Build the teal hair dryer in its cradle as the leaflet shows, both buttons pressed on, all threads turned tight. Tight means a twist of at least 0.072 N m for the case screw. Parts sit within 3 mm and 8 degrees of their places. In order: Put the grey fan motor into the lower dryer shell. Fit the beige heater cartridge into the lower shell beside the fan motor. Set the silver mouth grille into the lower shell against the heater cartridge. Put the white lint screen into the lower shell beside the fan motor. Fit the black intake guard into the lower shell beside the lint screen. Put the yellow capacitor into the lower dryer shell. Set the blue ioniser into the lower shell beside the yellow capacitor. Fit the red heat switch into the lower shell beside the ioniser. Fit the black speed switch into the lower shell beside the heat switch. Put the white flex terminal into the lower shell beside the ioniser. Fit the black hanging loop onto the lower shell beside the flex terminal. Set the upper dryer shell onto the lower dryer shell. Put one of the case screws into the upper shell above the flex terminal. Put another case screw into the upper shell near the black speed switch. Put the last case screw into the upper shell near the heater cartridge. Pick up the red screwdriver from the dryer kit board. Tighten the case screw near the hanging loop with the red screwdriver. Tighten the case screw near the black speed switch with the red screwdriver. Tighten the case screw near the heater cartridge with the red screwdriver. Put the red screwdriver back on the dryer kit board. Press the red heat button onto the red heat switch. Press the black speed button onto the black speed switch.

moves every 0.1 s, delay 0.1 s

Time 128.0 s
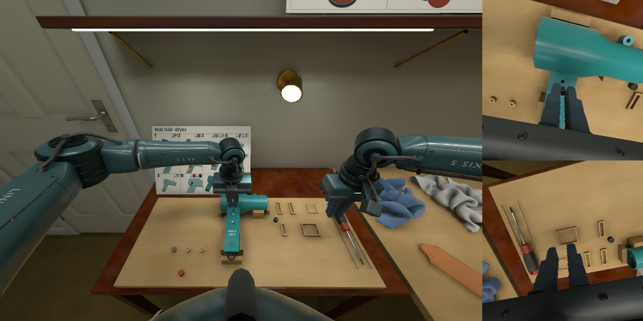C539 R563598312500600500400500501014e624529270 L493617333498600500600502498008e424547309 E500538

L499504500
L499501500
hold
hold
L500503500500500502500
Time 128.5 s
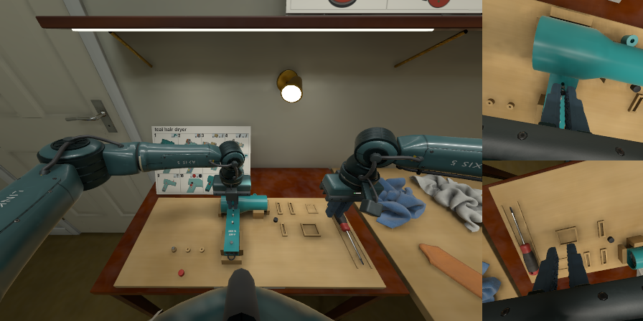C539 R563598312500600500400500501014e624529270 L493618333498600500600502498008e424548309 E500538

L500506501500500503500
L500507501
L500506500
L500506499
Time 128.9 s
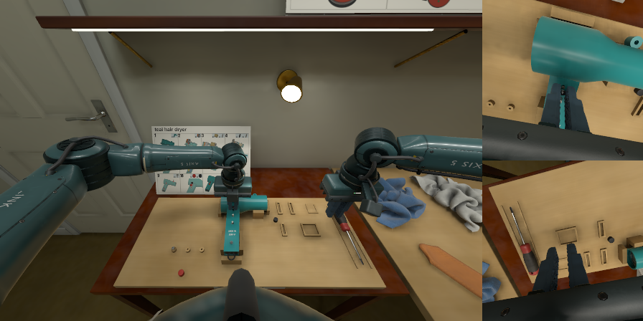C539 R563598312500600500400500501014e623529270 L493620334496600500600504498008e426549309 E500538

L500505500
L500505500
L500505500
hold
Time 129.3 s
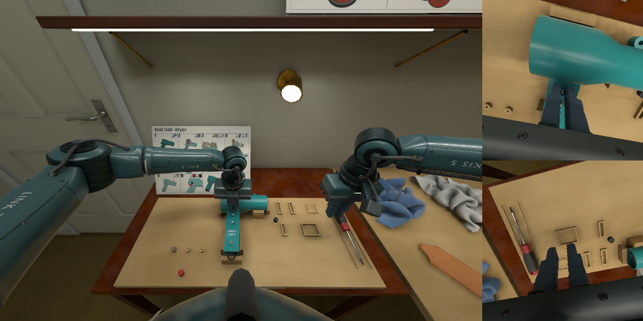C539 R563598312500600500400500501014e624529270 L493623333496600500600504498008e426550309 E500538

L500501500
hold
hold
L500501500500500500513
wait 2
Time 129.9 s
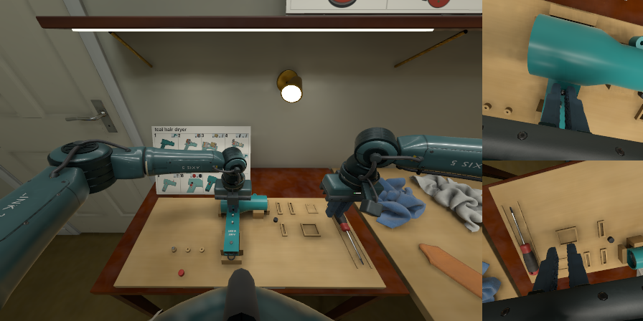C539 R563598312500600500400500501014e624529270 L493623333496600500600504498016e426551309 E500538

hold
L500497500
L500490500
L498484499500494500500
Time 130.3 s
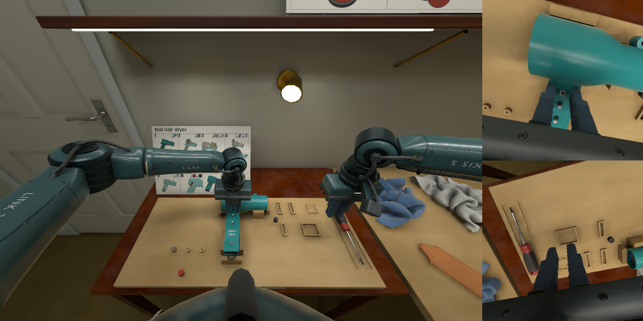C539 R563598312500600500400500501014e624529270 L493623333496600500600504498021e426550309 E500538

L495481497500483500500
L490483494500473500500
L484488491501467500500
L480493489501464500500
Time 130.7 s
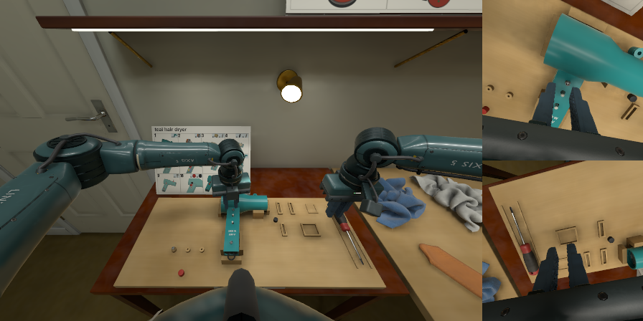C539 R563598312500600500400500501014e623529270 L491616332496600499598504521021e423547308 E500538

L478496488501463500500
L477499488501463499500
L477500488501463499500
L477500487500463500500
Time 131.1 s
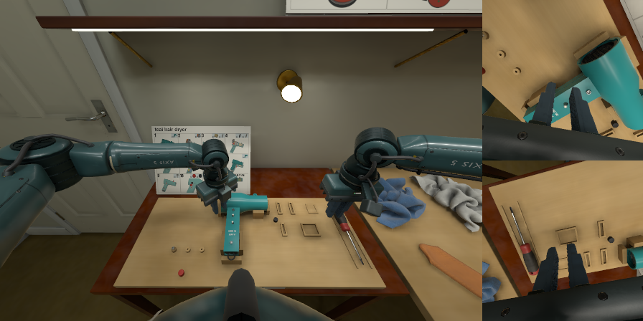C539 R563598312500600500400500501014e624529270 L480614327497600500567502574021e409546304 E500538

L478500487500464500500
L478501487500464500500
L477501488500463500500
L477500488500463500500
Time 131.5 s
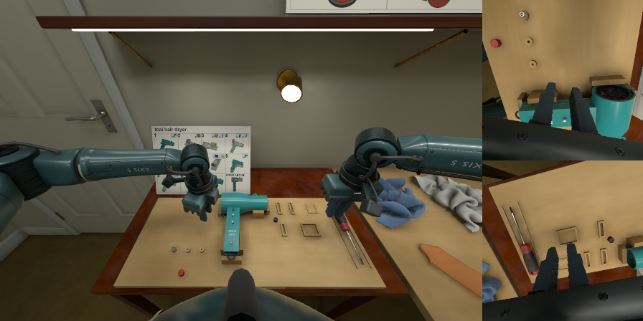C539 R563598312500600500400500501014e624529270 L470614321497600499517501598021e399547298 E500538

L477500487500463500500e479499484
L478500487500463499500e478498482
L478500488501464499500e479500481
L477501488500464500500e481501481
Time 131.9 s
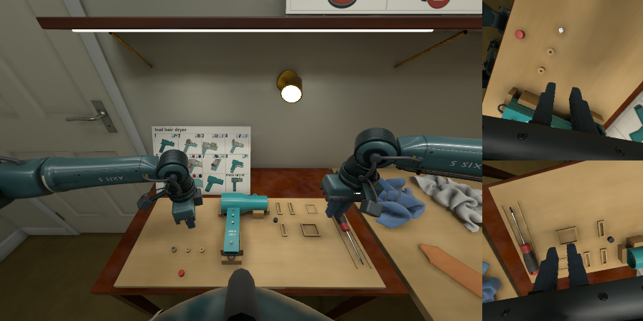C539 R563598312500600500400500501014e624529270 L461614316499600499468500595021e391547292 E500538

L477502488500463500500e481500480
L478504488500463500500
L479507488500463500500
L484514491500467500500
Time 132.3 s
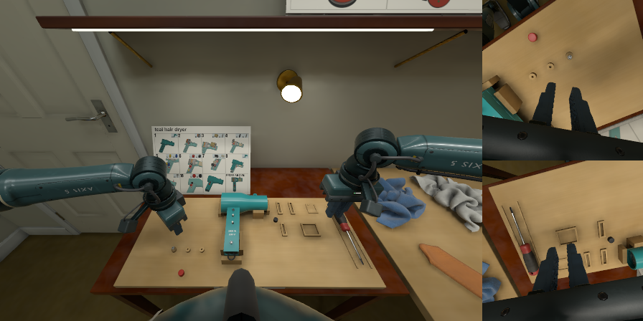C539 R563598312500600500400500501014e624529270 L451614311499600500423500564021e383547283 E500538

L490524495500474500500
L495528498500484500500
L499524500500493500500
L500518500
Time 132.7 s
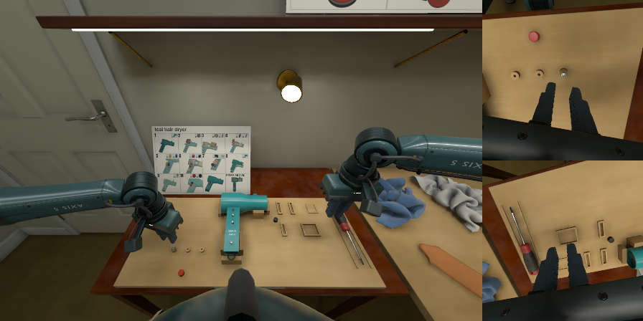C539 R563598312500600500400500501014e624529270 L446625308499600500404499528021e380552278 E500538

L500514500
L500508500
L500503500
L500501500
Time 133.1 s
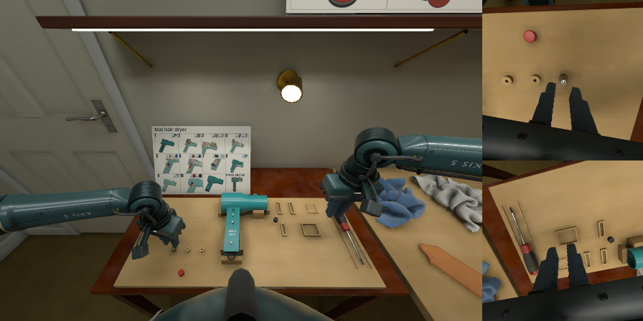C539 R563598312500600500400500501014e624529270 L446630308499600499404499527021e380554279 E500538

hold
hold
L500507500
L500514500
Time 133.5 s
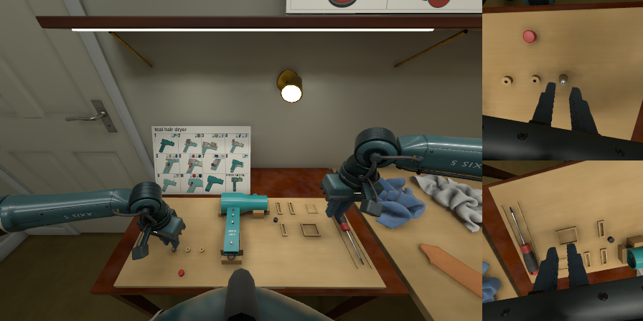C539 R563598312500600500400500501014e624529270 L446631308499600500404499528021e380555279 E500538

L500514500
L500511500
L500506500
hold
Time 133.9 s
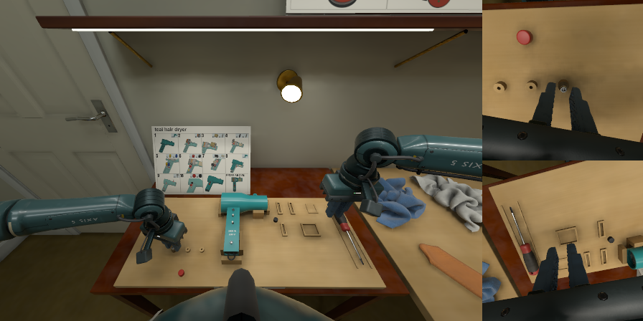C539 R563598312500600500400500501014e624529270 L446636308499600499404499528021e381557279 E500538

hold
L500500500500500500479
hold
hold
hold
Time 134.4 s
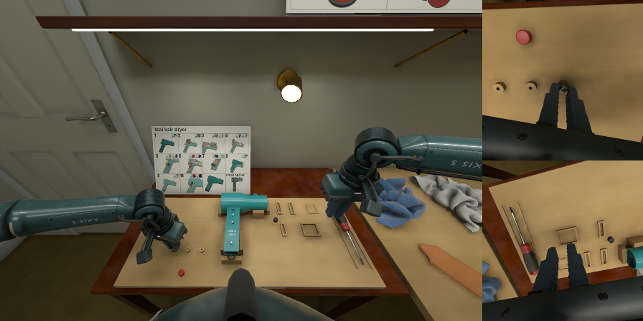C539 R563598312500600500400500501014e624529270 L446636308499600499404499528008e381557279 E500538

R499500500500501501500 L500499500
R492502500500506503500 L500494500
R482504500501513506500 L500488500
R470507500501521511500 L500478500e498488500
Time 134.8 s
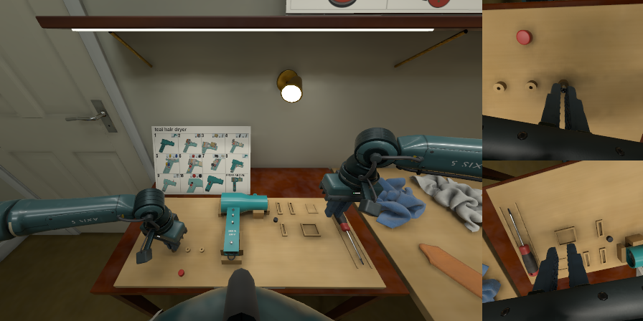C539 R560598312497600500400497508014e623530271 L446634308499600500404499528008e381556279 E500538

R461509500501528516500 L500467500e496482499
R456509500499531518500 L500458500
R454509500497532519500 L504456501500499500500
R454509500495532520500 L516465511499498500500
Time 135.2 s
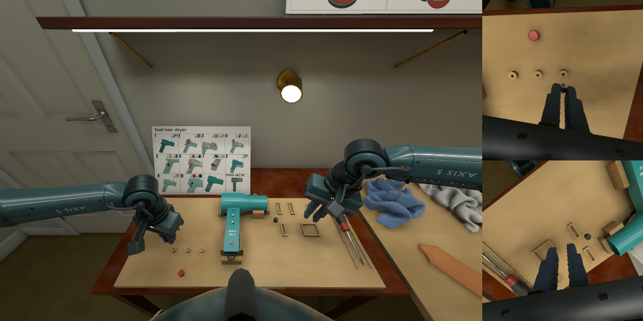C539 R546602312479598505412478542014e622532274 L446622308499600500404499527008e379550278 E500538

R455509500493531520500 L530478521499497500500
R455509500491530521500e490513514 L539490527500496501500
R454508500490529522500e490515514 L541497528500495500500
R455508500488528522500e489519515 L541500528500495500500
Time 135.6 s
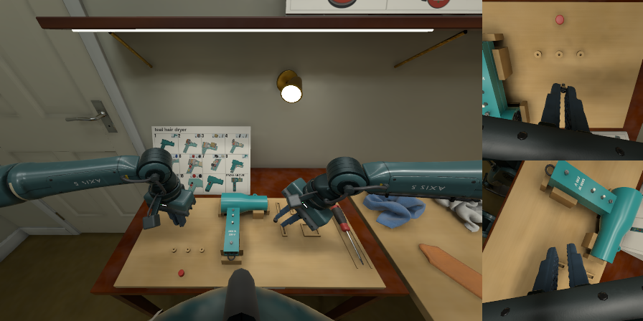C539 R526606312455589512450464579014e618537279 L457611316499600499403499523008e388547289 E500538

R455508500485527522500 L541500529501496500500
R456508500484526523500 L541500529501496499500
R457510500483524523500 L541500529501496499500
R463516501482521522500 L541500529501496500500
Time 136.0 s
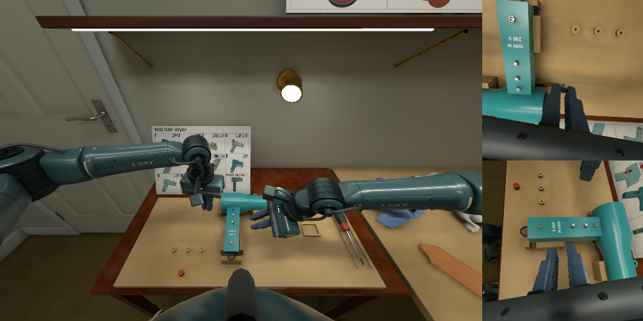C539 R504610312432571518503478598014e611553287 L478611330499600499401499515008e411549304 E500538

R471521501484518520500 L541500529501496500500
R482521501490511513500 L541500529501496499500
R491518502 L540500529501496499500
R496514502 L540501529501496500500
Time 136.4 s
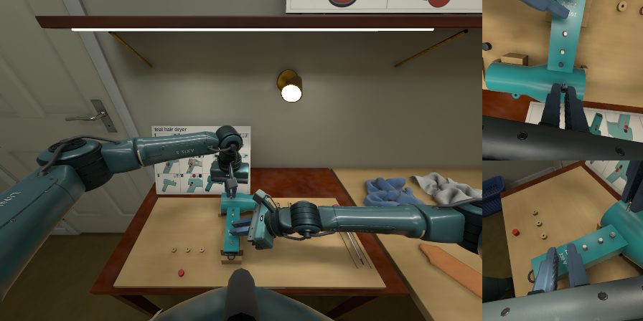C539 R493617313421558521526500596014e607568285 L494610341499600499401499510008e426549309 E500538

R498510501 L540504529501496500500
R499505500 L533512524501496500500
L524519518501497500500
L512520511
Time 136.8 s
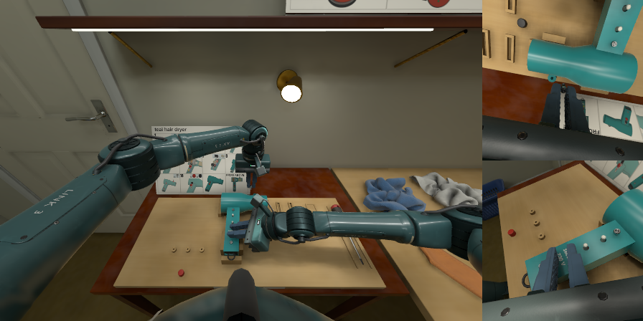C539 R491621313421557522527501596014e606571285 L512614353498600499400499503008e454551310 E500538

L503517505
L499514502
L499512500
L499507500
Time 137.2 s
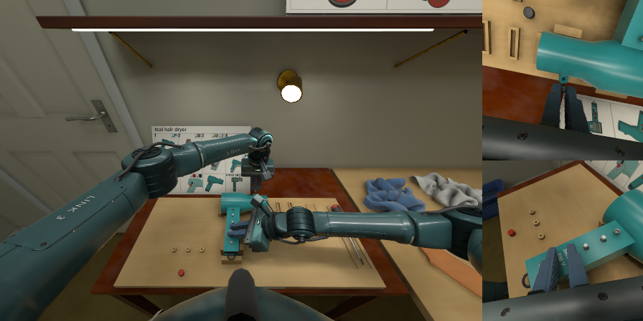C539 R491621313421557522527501596014e606571285 L514621355499600500400499503008e456555309 E500538

hold
hold
hold
L500504500
L500507501
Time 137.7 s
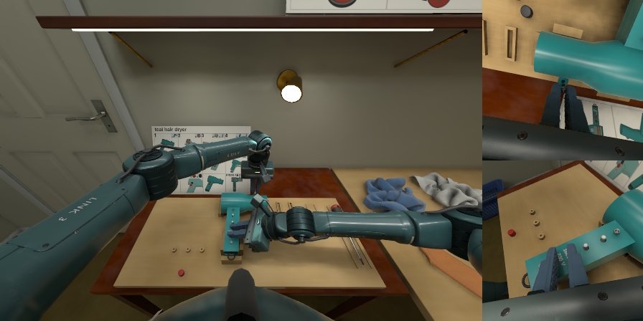C539 R491621313421557522527501596014e606571285 L514622355499600500400499503008e456555309 E500538

L500507501
L500506500
L500505500
L500507500
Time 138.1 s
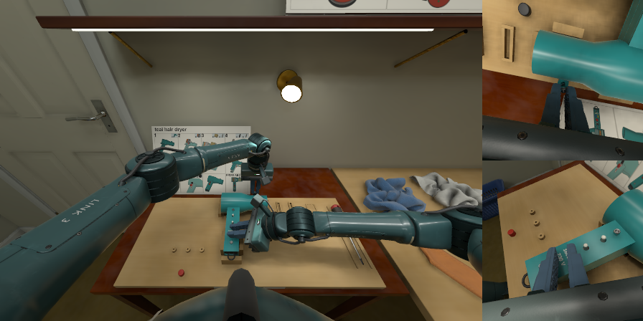C539 R491621313421557522527500596014e606571285 L514624355499600500400499503008e457556308 E500538

L500509500
L500511499
hold
hold
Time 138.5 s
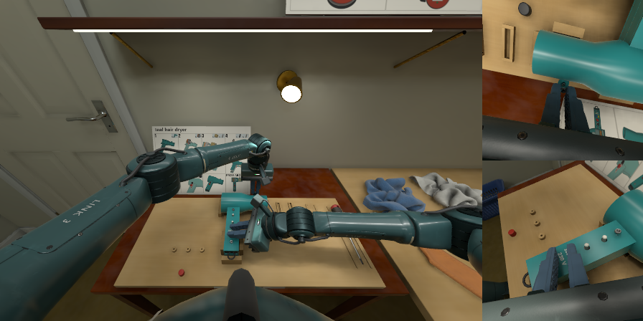C539 R491621313421557522527500596014e606571285 L514624355499600500400499503008e457556309 E500538

hold
hold
L500501501
L500496500
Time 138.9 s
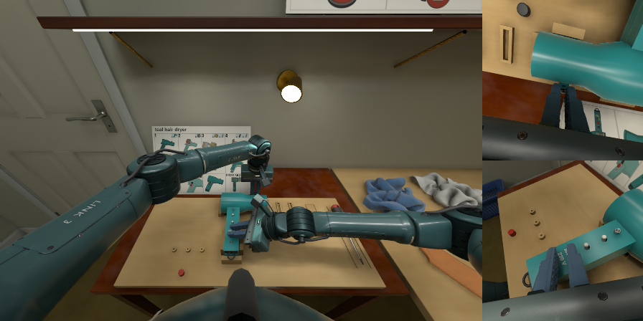C539 R491621313421557522527500596014e606571285 L514625355499600500400499503008e457557308 E500538

L500491500
L500488500
hold
L500498500
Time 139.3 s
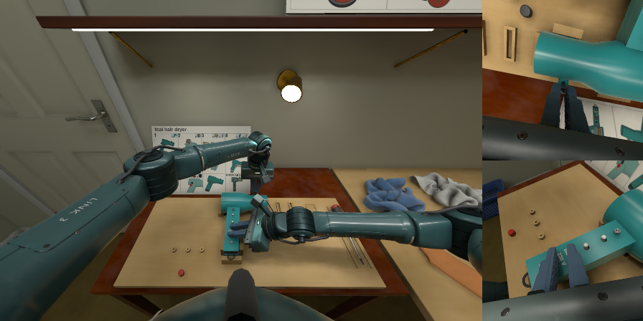C539 R491621313421557522527501596014e606571285 L514622355499600500400499503008e456555309 E500538

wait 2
L500503501500500499500
L499506502500500498500
L499507502500500498500
L500506501
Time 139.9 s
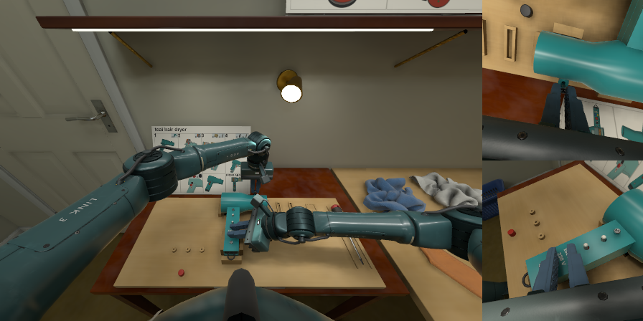C539 R491621313421557522527501596014e606571285 L514623355500600500400500503008e456556309 E500538

L501506500
L501505500
L500507500
L500509499
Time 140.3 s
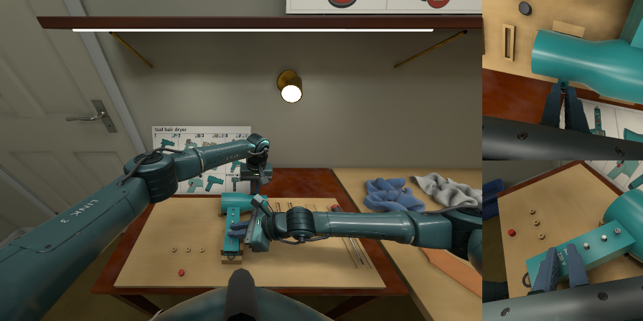C539 R492621313421557522527500596014e606571285 L514625355501600500400501503008e456557309 E500538

L500510499
hold
hold
L500505499
L500500499
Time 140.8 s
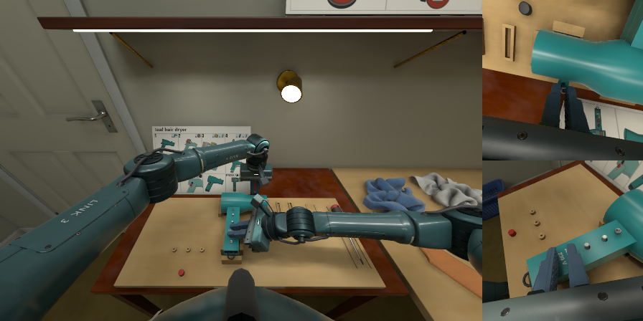C539 R491621313421557522527500596014e606571285 L514625356501600500400501503008e456557309 E500538

L500495500
L500491500
L500493500
hold
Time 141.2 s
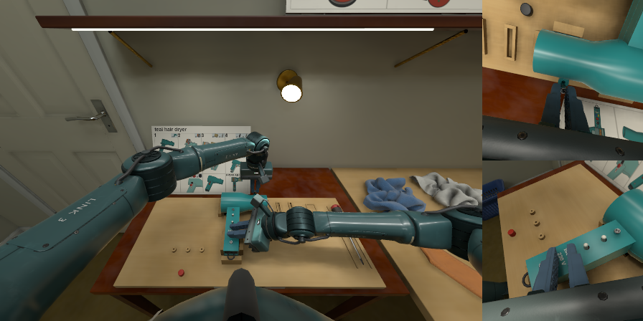C539 R491621313421557522527501596014e606571285 L514622355501600500400501503008e455556309 E500538

L500500500
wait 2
L500503500500500499500
L500506500500500498500
L500507500
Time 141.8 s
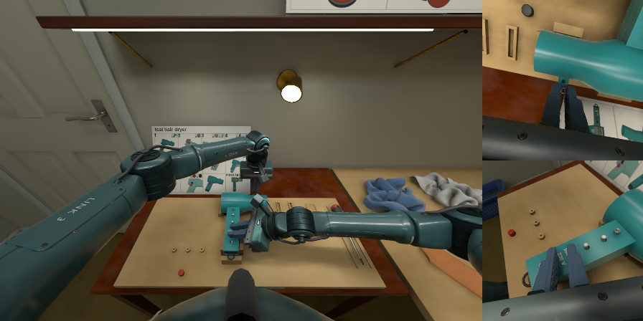C539 R491621313421557522527501596014e606571285 L514623355502600500400502503008e454556309 E500538

L500506501
L500506501
L500505500
L500507500
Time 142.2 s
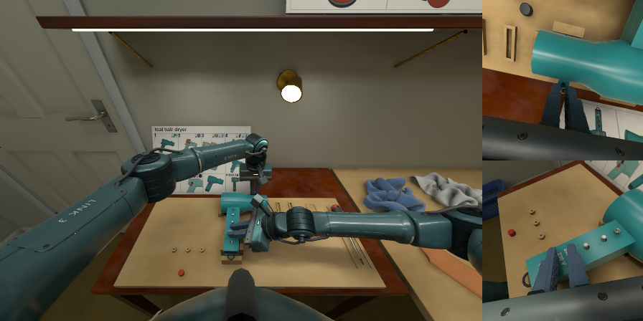C539 R491621313421557522527500596014e606571285 L514625355503600500400503503008e455557309 E500538

L500509500
hold
L500509500
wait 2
L500505500
L500500500
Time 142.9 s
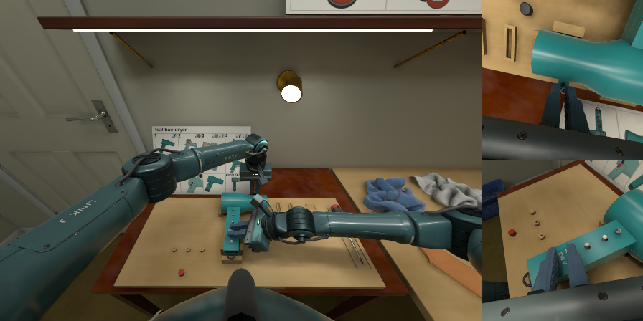C539 R491621313421557522527500596014e606571285 L514625356503600500400503503008e455557309 E500538

L500495500
L500491500
L500493500
L500498500
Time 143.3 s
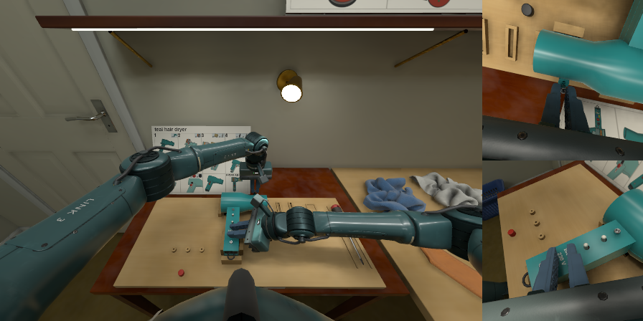C539 R491621313421557522527501596014e606571285 L514622355503600500400503503008e454555309 E500538

hold
hold
L500504500
L500508500
L500509500
